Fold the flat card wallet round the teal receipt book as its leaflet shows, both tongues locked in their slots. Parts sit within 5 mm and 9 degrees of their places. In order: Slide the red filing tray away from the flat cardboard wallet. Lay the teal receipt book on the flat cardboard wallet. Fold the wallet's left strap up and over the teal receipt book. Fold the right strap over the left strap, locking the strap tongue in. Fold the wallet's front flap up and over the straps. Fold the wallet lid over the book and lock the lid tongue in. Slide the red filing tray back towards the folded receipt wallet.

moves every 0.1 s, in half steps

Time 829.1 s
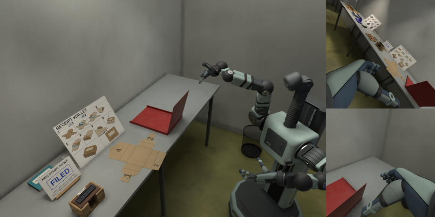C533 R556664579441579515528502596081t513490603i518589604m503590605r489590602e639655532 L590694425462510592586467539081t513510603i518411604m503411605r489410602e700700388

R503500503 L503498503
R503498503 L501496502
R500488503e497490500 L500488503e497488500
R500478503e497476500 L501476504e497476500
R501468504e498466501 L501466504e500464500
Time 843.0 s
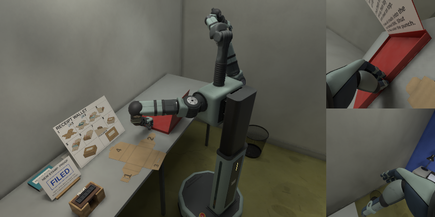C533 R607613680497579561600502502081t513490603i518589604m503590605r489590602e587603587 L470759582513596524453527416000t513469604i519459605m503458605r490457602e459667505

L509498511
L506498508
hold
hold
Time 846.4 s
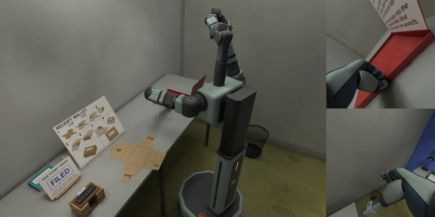C533 R608613680497579561600502502081t513490603i518589604m503590605r489590602e588603587 L508758648513596524453528416000t513470604i518458605m504457606r490456603e476678561

Lt499500500i500501500m500501500r500501500
Lt500501500i500499500m500499500r500499500
hold
Lt500500499i500498500m500498500r500498500
Li500498500r500498500
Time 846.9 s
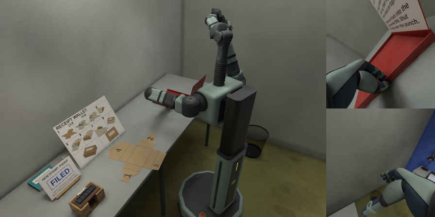C533 R608613680497579561600502502081t513490603i518589604m503590605r489590602e588603587 L508758648513596524453528416003t513472604i518457605m504456606r490454603e476678561

Lt500504500i500495500m500495500r500495500
Lt500508500i500489500m500489500r500493499
Lt500511500i500486500m500488499r500488500
Lt500511500i500486500m499487499r500491500
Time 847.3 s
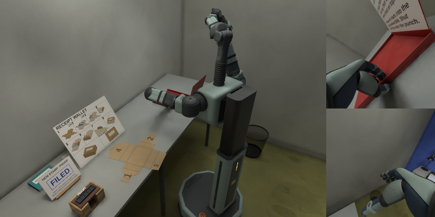C533 R608613681497579561600502502081t513490603i518589604m503590605r489590602e588603587 L508758648513596524453528416023t513481604i518445605m504445605r490444602e476678561

Lt500511500i500487500m499488500r500490500
Lt500511500i500488500m500488500r500489500
Lt500511500i500489500m500489500r500488500
Lt500511500i500489500m500489500r500487500
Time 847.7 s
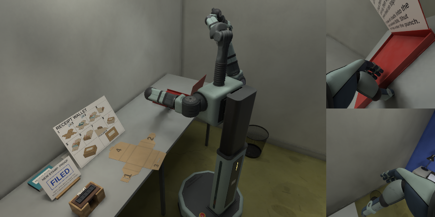C533 R608613680497579561600502502081t513490603i518589604m503590605r489590602e588603587 L508758648513596524453528416051t513493604i518430605m504430605r490431603e476678561

Lt500514500i500489500m500489500r500487500
Lt500517499i500489500m500489500r500488500
Lt500519496i500489500m500489500r500490499
Lt500517494m500489500r500490499
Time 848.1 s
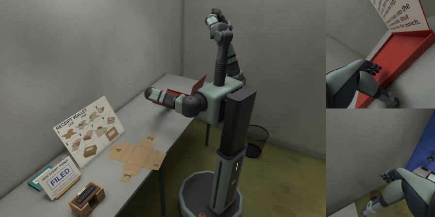C533 R608613680497579561600502502081t513490603i518589604m503590605r489590602e588603587 L508758649513596524453527416081t513511603i518414605m503415605r489416602e476677561

Lt501511495i500495499m500493500
Lt503506497r500496500
Lt501502499
Lt500499500
L502486496t500497501
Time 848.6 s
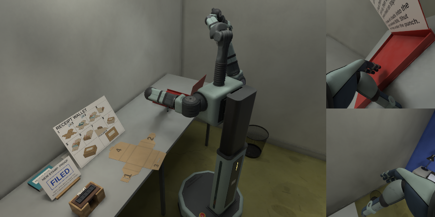C533 R608613681497579561600502502081t513490603i518589604m503590605r489590602e588603587 L508758648513596524453527416081t514518599i518412605m503411605r489410602e476678561

L499464493t500496502
L488446486500498500500t502495503
L473438473500492500500t501495503
L453440456502486499500
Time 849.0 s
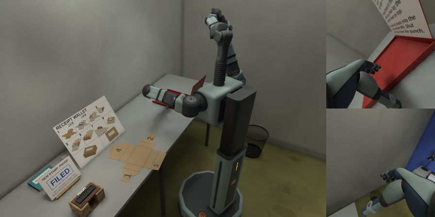C533 R608613681497579561600502502081t513490603i518589604m503590605r489590602e588603587 L505749646513596524455527415081t515513602i518412605m503410605r489410602e472670557

L434450443502480496500t498498501
L420456436502476496500e458476415
L418458433502474496500
L417458429502474496500
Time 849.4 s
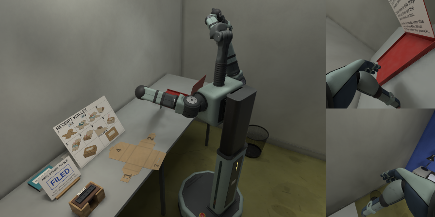C533 R608613680497579561600502502081t513490603i518589604m503590605r489590602e587604587 L489739633511595528471530409081t513511603i518412605m503410605r489410602e463663539

L418460427502472496500
L417462423503468497500
L418466420502466499500
L418468417502464496500e497500393
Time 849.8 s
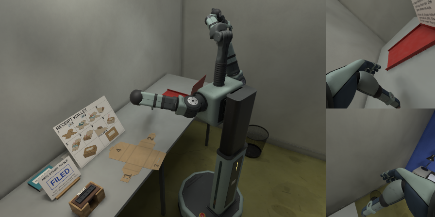C533 R608613680497579561600502502081t513490603i518589604m503590605r489590602e587604587 L471731617506595532493532406081t513511603i518412605m503410605r489410602e460658517

L415470414502460496500e504508392
L416474412503458497500e511514392
L417474410503458497500
L420474408503458497500
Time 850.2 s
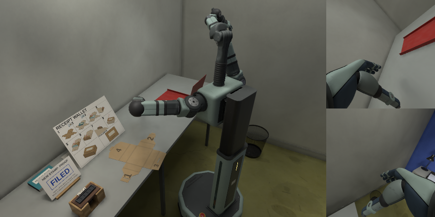C533 R607613680497579561600502502081t513490603i518589604m503590605r489590602e587603587 L452725598499594535523534409081t513511603i518412605m503410605r489410602e462661494

L425474407503458497500
L429474403504458499500
L435476398504458499500
L444480393503456500500
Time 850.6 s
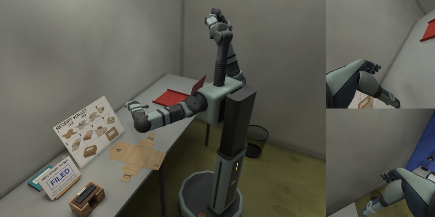C533 R607613680497579561600502502081t513490603i518589604m503590605r489590602e587603587 L436720578489592537551537422081t513511603i518412605m503410605r489410602e470672473

L452482389503456500500
L459482386503456500500
L464484382503456500500
L465484380501456502500
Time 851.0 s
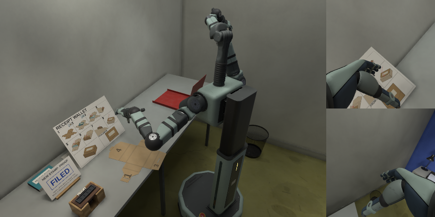C533 R608613680497579561600502502081t513490603i518589604m503590605r489590602e587603587 L426717553478591534573538443081t513511603i518412605m503410605r489410602e484690460

L465486380501458502500
L468484386503460503500
L470486395503462503500
L478488417501468502500
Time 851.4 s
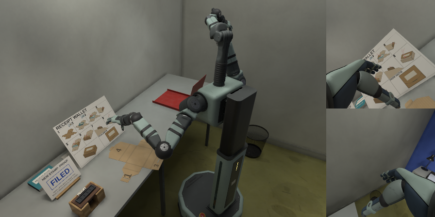C533 R608613680497579561600502502081t513490603i518589604m503590605r489590602e587603587 L418714529468590528586540468081t513511603i518412605m503410605r489410602e495698455

L486492449500480500500
L495494478500490500500
L499496493
hold
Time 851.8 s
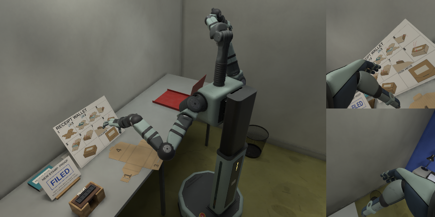C533 R607613680497579561600502502081t513490603i518589604m503590605r489590602e587603587 L416713522466590525589540477081t513511603i518412605m503410605r489410602e497698454

hold
hold
B498503499
B495508496
B491515493
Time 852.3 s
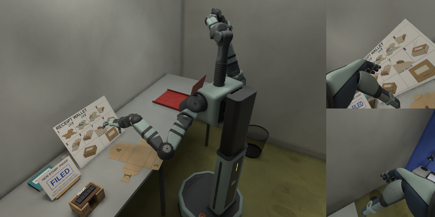C533 R608613679497579561600502502081t513490603i518589604m503590605r489590602e587603585 L415713522466590525588540476081t513511603i518412605m503410605r489410602e496698452

B488521490
B485527487
B482533484
B478538482
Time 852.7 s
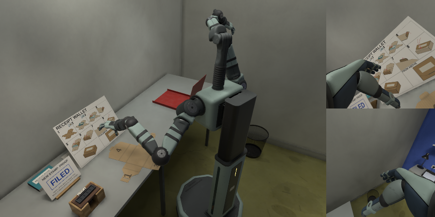C533 R609613666499579561600502498081t513490603i518589604m503590605r489590602e584603573 L410713516466590527587540473081t513511603i518412605m503410605r489410602e489698444

L502500499 B475543480
B473548478
B472552475
B470555474
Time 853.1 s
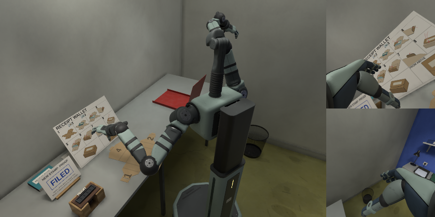C533 R609613643503579561600502491081t513490603i518589604m503590605r489590602e578603552 L401713506468590529585540467081t513511603i518412605m503410605r489410602e475698429

B468558473
B466561472
B465563470
B465563470
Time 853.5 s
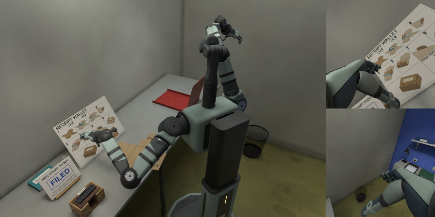C533 R606613613509579560599502483081t513490603i518589604m503590605r489590602e569603525 L388713494471590531582540460081t513511603i518412605m503410605r489410602e455698412

B465564470
B465564470
B465564470
B465563470
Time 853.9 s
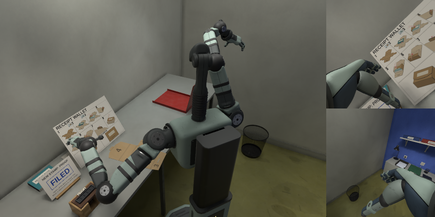C533 R601613582514579559597502474081t513490603i518589604m503590605r489590602e556604498 L373714483474590534579540453081t513511603i518412605m503410605r489410602e432698395

B467560472
B468558473
B469555474
B471552475
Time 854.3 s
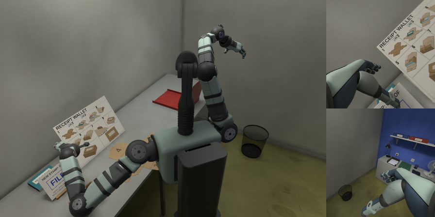C533 R594613554519579558594502466081t513490603i518589604m503590605r489590602e542603474 L358713474477590536574540447081t513511603i518412605m503410605r489410602e410698381

B474547478
L503498500 B476543480
B479538482
B482532484
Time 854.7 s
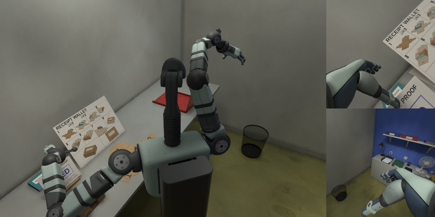C533 R587613533522579557592502461081t513490603i518589604m503590605r489590602e531603457 L347714468479590537571540442081t513511603i518412605m503410605r489410602e393698373

B485526487
B488521490
B492515493
B495508496
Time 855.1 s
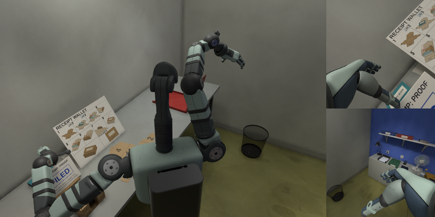C533 R583613523524579556591502458081t513490603i518589604m503590605r489590602e524603449 L341714466480590538569540440081t513511603i518412605m503410605r489410602e384698369

hold
hold
hold
hold
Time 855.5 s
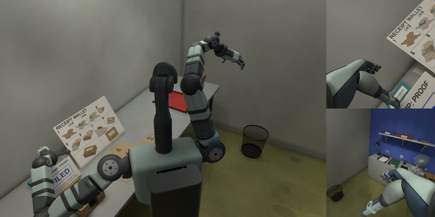C533 R584613523524579556591502458081t513490603i518589604m503590605r489590602e524603448 L341713466480590538569540440081t513511603i518412605m503410605r489410602e384698368

hold
hold
hold
hold
